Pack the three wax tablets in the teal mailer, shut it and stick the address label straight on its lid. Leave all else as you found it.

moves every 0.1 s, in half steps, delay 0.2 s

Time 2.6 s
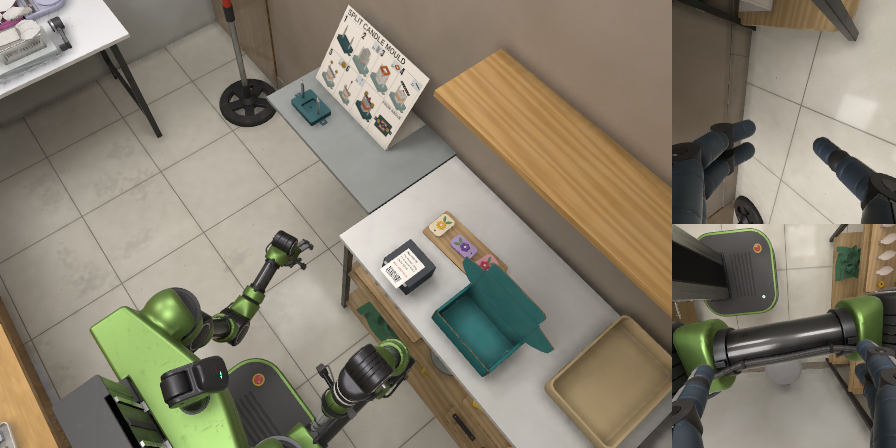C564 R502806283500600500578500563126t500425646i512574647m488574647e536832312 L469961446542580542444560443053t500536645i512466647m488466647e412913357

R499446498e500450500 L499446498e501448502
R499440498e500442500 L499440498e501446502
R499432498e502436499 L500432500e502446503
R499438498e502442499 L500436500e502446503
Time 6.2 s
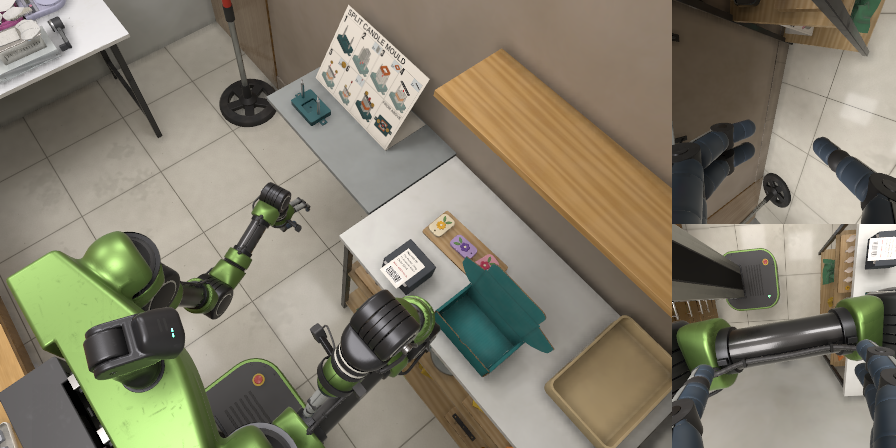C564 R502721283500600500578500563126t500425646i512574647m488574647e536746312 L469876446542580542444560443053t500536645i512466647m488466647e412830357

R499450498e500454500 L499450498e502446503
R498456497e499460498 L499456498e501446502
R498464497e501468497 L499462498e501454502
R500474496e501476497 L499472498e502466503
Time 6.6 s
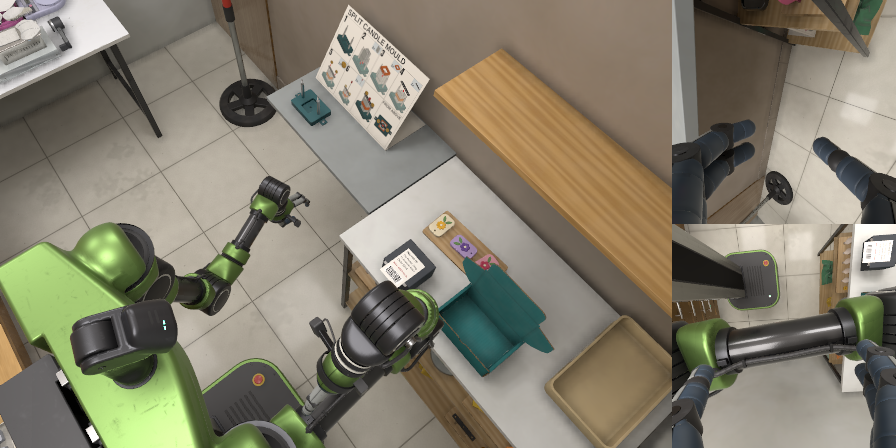C564 R502714283500600500578500563126t500425646i512574647m488574647e536740312 L469869446542580542444560443053t500536645i512466647m488466647e412823357

R501482497 L499480498e502478503
R499488498
L502492499
hold
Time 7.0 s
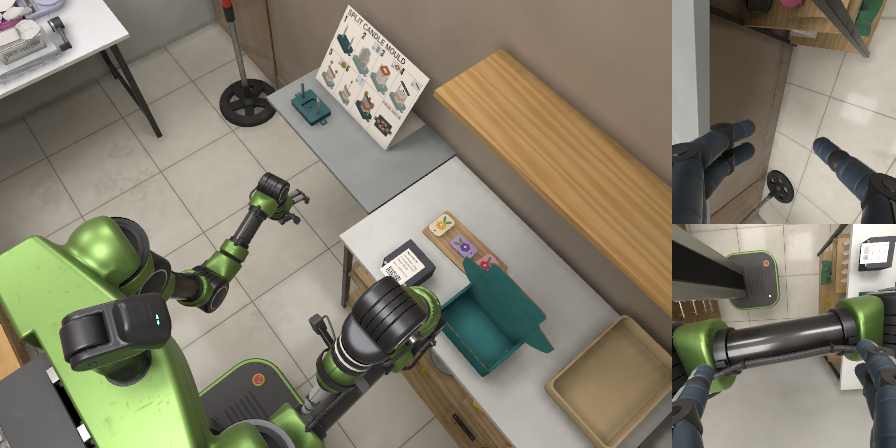C564 R503709283500600500578500563126t500425646i512574647m488574647e536735312 L469864446542580542444560443053t500536645i512466647m488466647e412816357

R498498497
L499496498
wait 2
B503502505
B510508515
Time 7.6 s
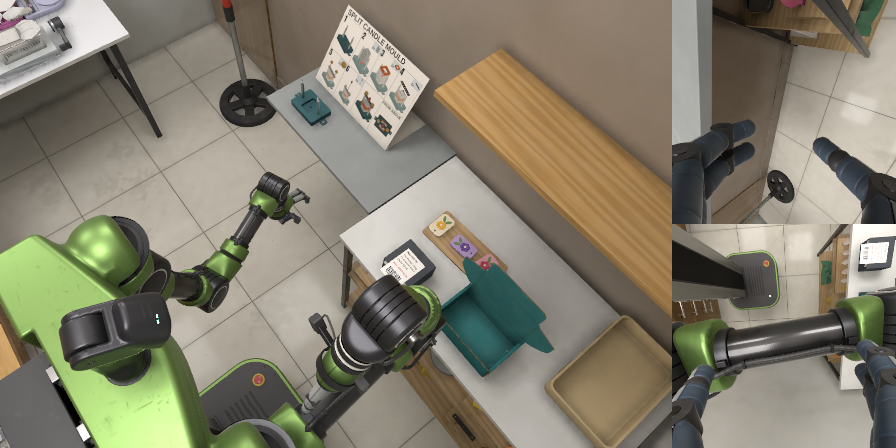C564 R502709283500600500578500563126t500425646i512574647m488574647e536734312 L469864446542580542444560443053t500536645i512466647m488466647e412816357

B518515529
B526522542
B532529553
B538535563
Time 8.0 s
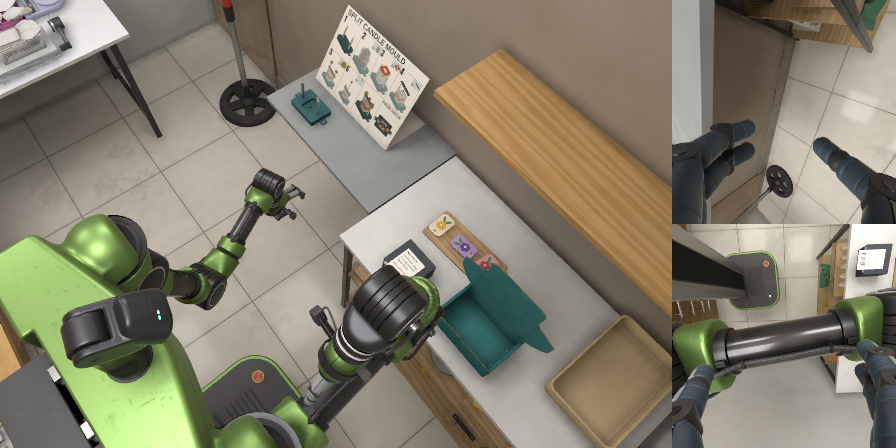C564 R503709288500600501575500566126t500425646i512574647m488574647e535734321 L463863451541580545446560441053t500536645i512466647m488466647e410815362

B543539571
B546541577
B547543579
B547544580
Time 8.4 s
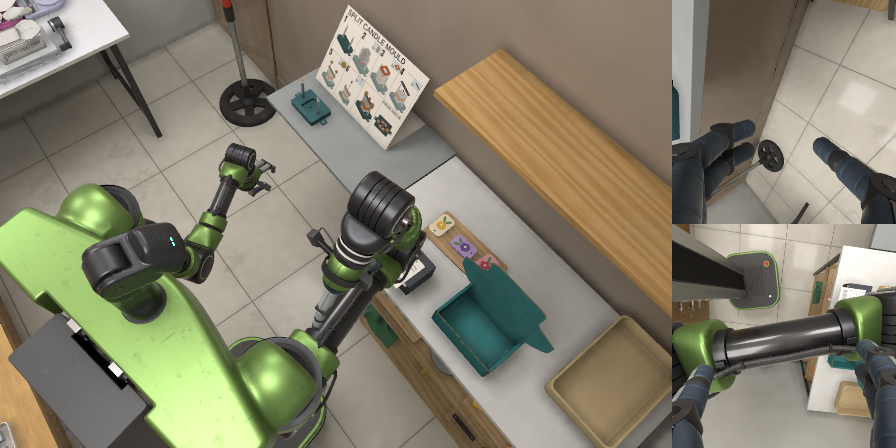C564 R503709325500600500563500578126t500425646i512574647m488574647e529734361 L435864478532580551457560433053t500536645i512466647m488466647e398815379

B546543579
B544541575
B541537569
B536532560
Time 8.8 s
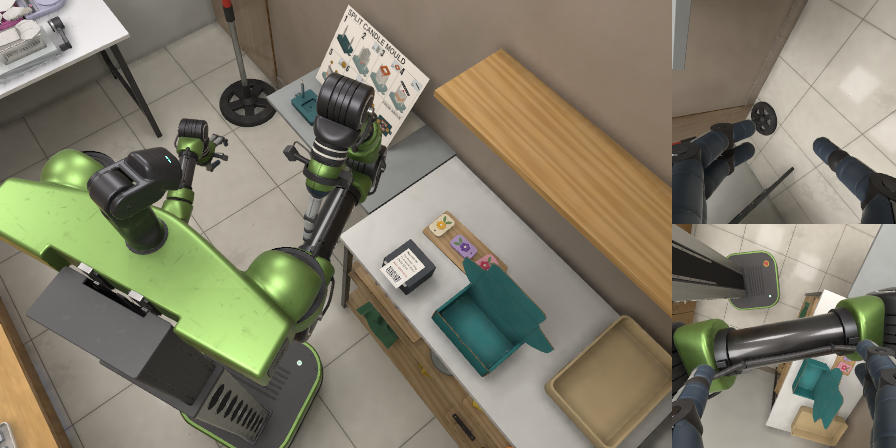C564 R493709370500600500544500590126t500425646i512574647m488574647e510734410 L393864503520580556473560425053t500536645i512466647m488466647e379816398

B530526550
B523520538
B515513525
B507506511
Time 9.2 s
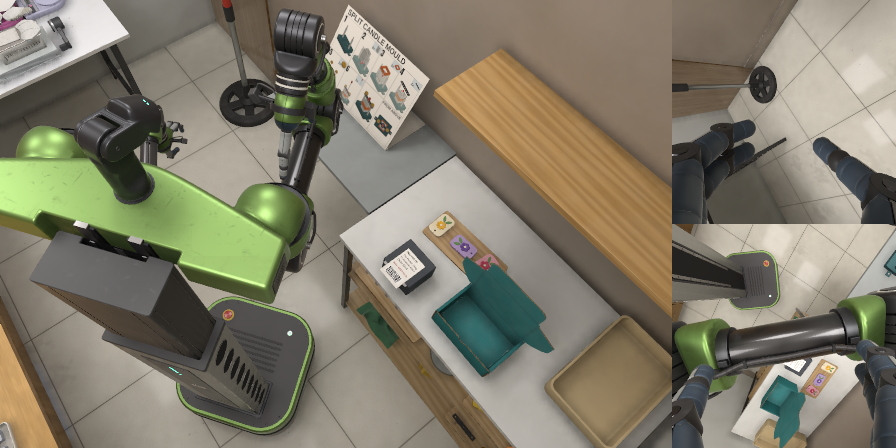C564 R477709402500600500527500596126t500425646i512574647m488574647e488734445 L355864515510580559487560421053t500536645i512466647m488466647e361816409

hold
hold
hold
hold
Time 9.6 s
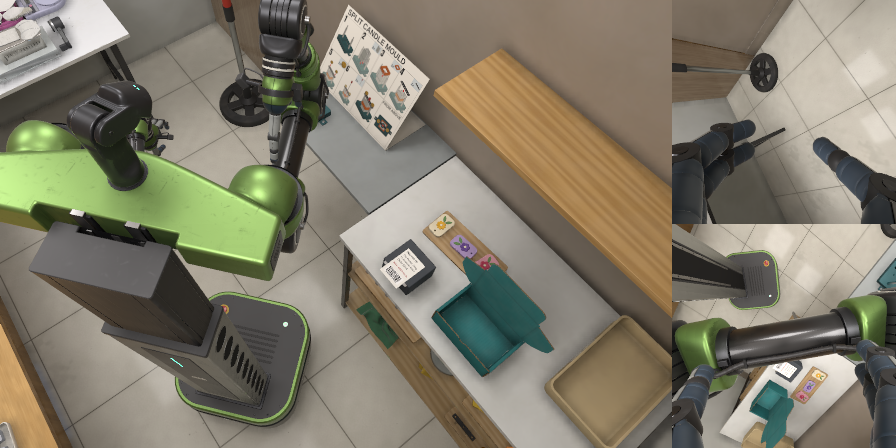C564 R473709409500600500523500597126t500425646i512574647m488574647e482734453 L346864517507580560491560421053t500536645i512466647m488466647e356816412

hold
hold
hold
hold
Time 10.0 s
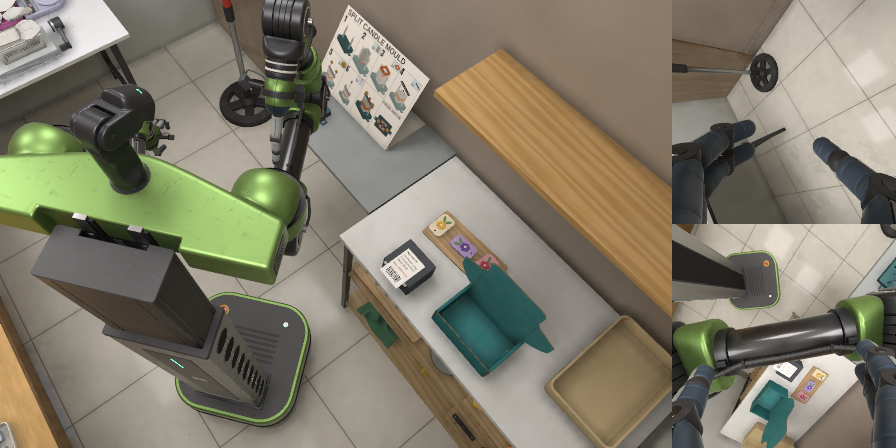C564 R473709409500600500523500597126t500425646i512574647m488574647e481734453 L346864517507580560491560421053t500536645i512466647m488466647e356815412

R517502494487498498500t500503500i500497500m500497500
R536506497474496495500t500512500i500489500m500489500
R558512499453494492500i500489500m500489500
R577518502439492489500t500511499i500490499m500490499
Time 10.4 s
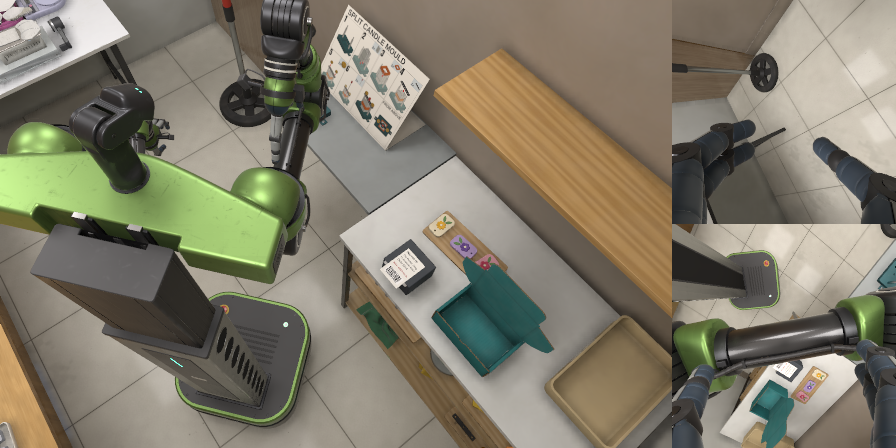C564 R474709409500600499522501597126t500426646i512573647m488573647e481735453 L346864517507580560491560421053t500536645i512466647m488466647e356816412

R588524505431488487500t500511499i500490499m500490499
R593530506431486487500t500502500i500499500m500499500
R593536510431482487500t500513501i500490501m500490501
R593544510432480486500t500503500i500498500m500498500
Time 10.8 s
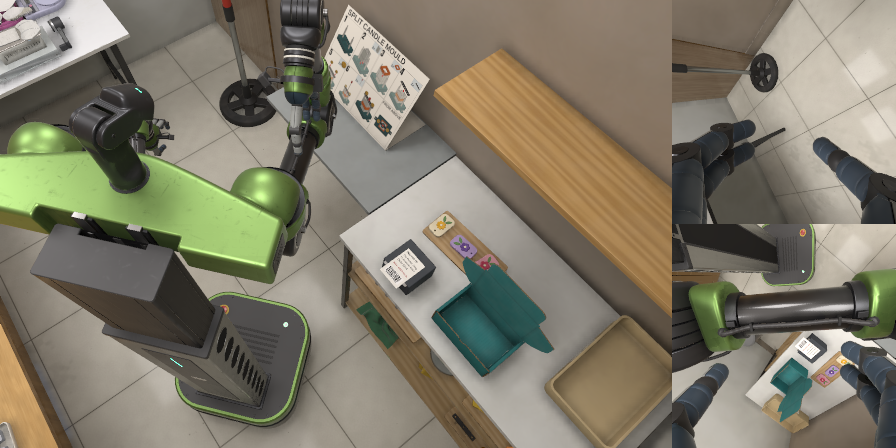C564 R485712409507594467519531593100t500441645i512558647m488558647e486750449 L346864517507580560491560421053t500536645i512466647m488466647e356816412

R595552512431476484500t500513500i500489500m500489500
R595560512433474483500t500498499i500499499m500499499
R595568512433472483500
R592572509435470482500i500503500m500503500
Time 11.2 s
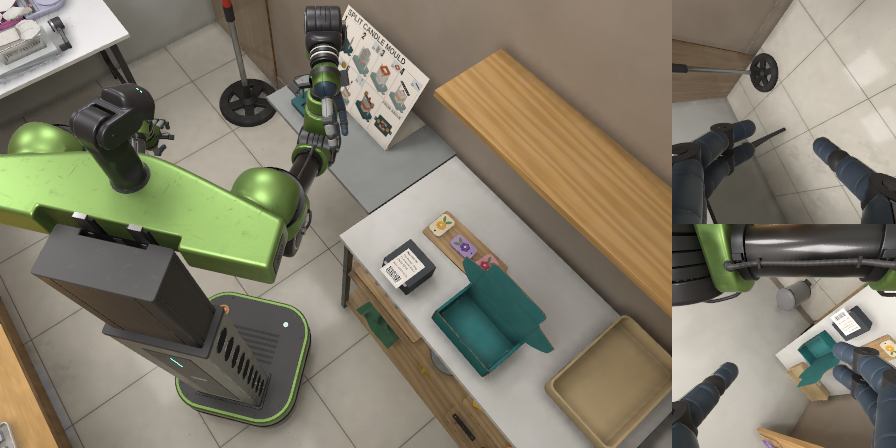C564 R502718411520572433514565574085t500450646i512552647m488552647e488773439 L346864517507580560491560421053t500536645i512466647m488466647e356816412

R589576504435468482500t500498500
R586576498436468481500
R586574494438466480500
R587570493440464479500
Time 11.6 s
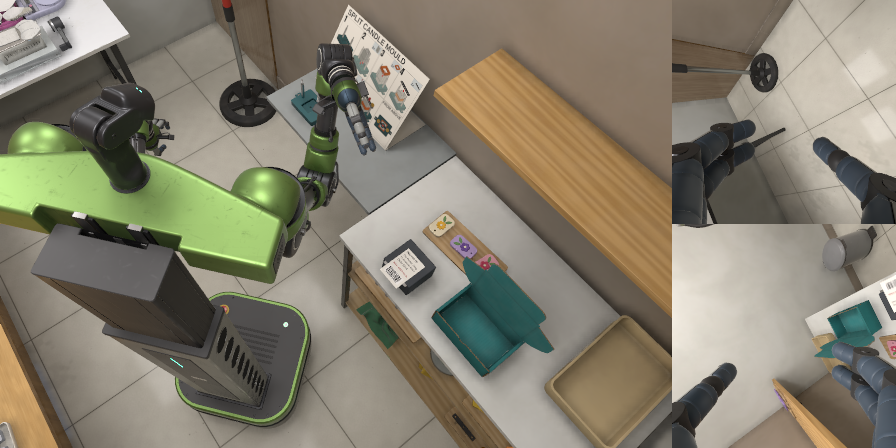C564 R519729413538538416512588545088t500447645i512552647m488552647e485795421 L346864517507580560491560421053t500536645i512466647m488466647e356816412

R593568494444460478500
R597566497447454479500
R602568501453446482500
R604572504458442486500
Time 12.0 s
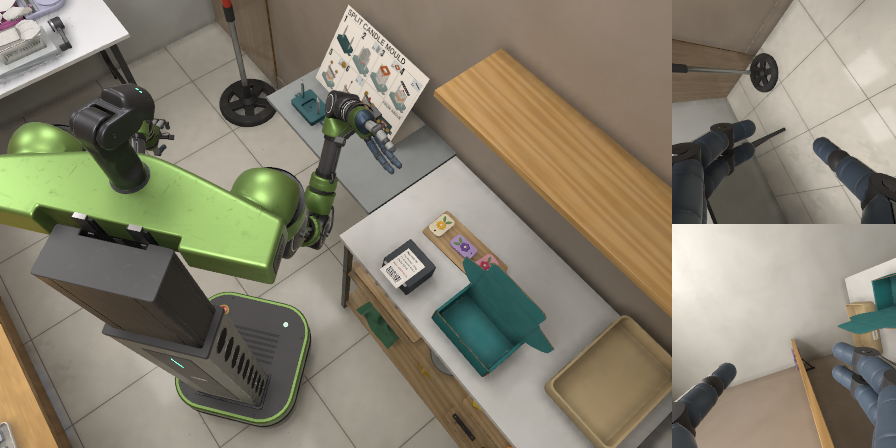C564 R537742412561496421520597510089t500447645i512552647m488552647e480814390 L346864517507580560491560421053t500536645i512466647m488466647e356816412

R605582506464436494500
R603590507468434501500
R600602506472432512500
R595612505478434521500
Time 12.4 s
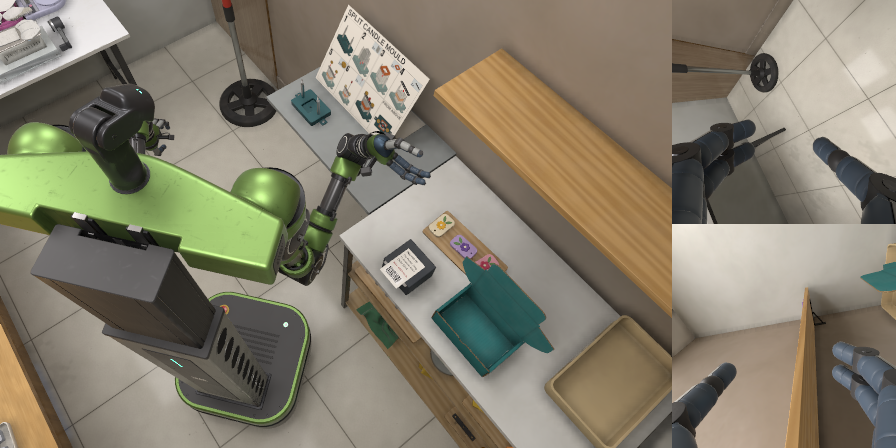C564 R553753414580474445527596495089t500447645i512552647m488552647e475818374 L346864517507580560491560421053t500536645i512466647m488466647e356815412

R585622501481440533500
R577628495482446539500
R570630487482454547500
R566632481478462551500
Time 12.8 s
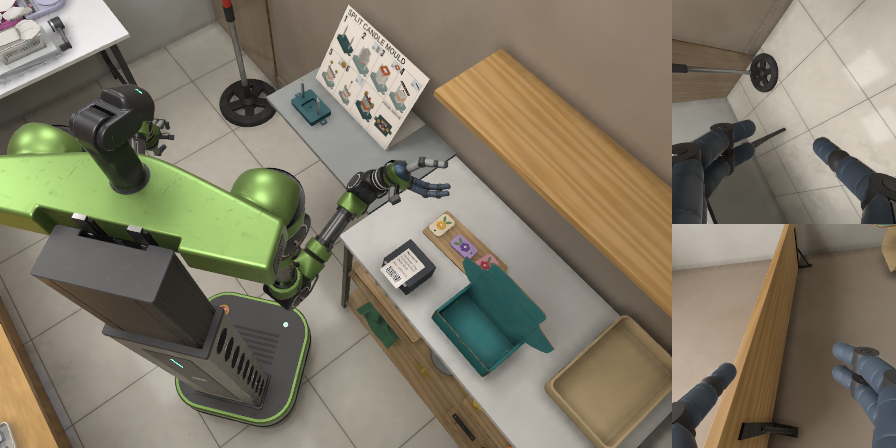C564 R572775417597481488518598489089t500447645i512552647m488552647e464819357 L346864517507580560491560421053t500536645i512466647m488466647e356815412

R560628475471470556500
R557622470464474555500
R553610472458476554500
R554596476457474555500
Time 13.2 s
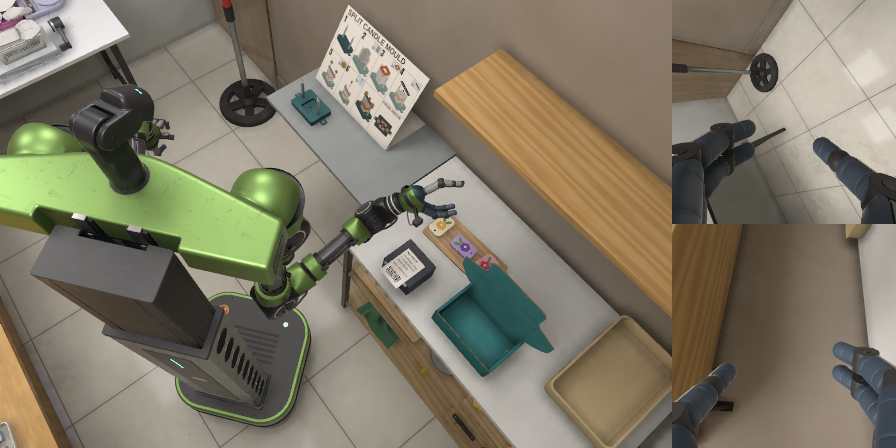C564 R582796415599506509496598478088t500447645i512552647m488552647e458819353 L346864517507580560491560421053t500536645i512466647m488466647e356815412

R554582485457472552500
R551572492458468554500
R548566498463466554500
R545564500468466558500
